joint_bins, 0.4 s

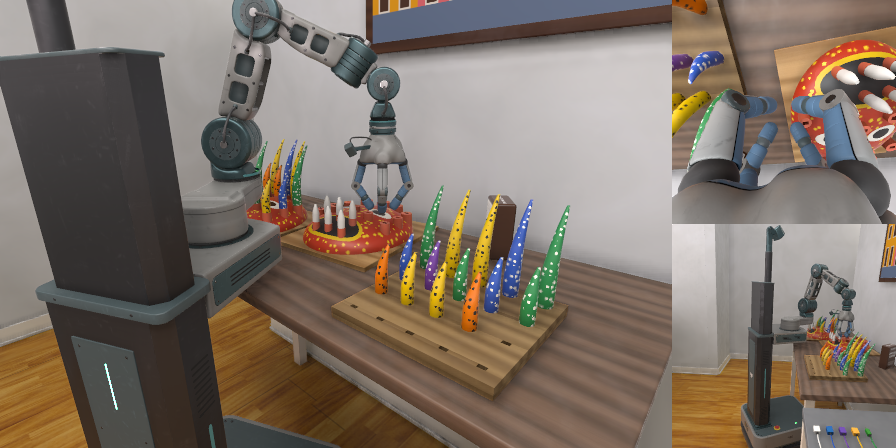R joints -15 88 11 115 0 54 -88, 318 -281 948, 0 0 -100, 97 26 0, 33, tips 0 -26 158, 27 0 157, 0 26 157, -26 0 157. Torso joints 587. Base. Camera -567 -506 1203, 88 34 -32, 35 -94 -3

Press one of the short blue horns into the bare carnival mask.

162 139 140 115 130 129 69 53 128 128 128 128 128 128 128 128 128 128 128 128 128 128 128 128
